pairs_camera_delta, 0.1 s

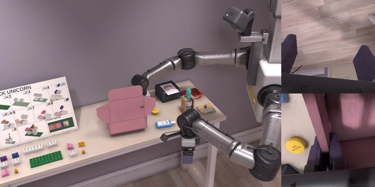R 4 86 2057, 4 83 55, -97 16 -18, 9. L 197 250 1550, 4 84 55, 7 -55 83, 94. Base. Camera 1281, -4 -84 -55

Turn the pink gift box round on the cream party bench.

R: position x=+12 y=+3 z=-13 rotation rx=+0.3 ry=+6.2 rz=+4.0 grip=-3 | L: position x=+0 y=+1 z=+0 | base forward=+0 left=+0 turn_left=+0.0
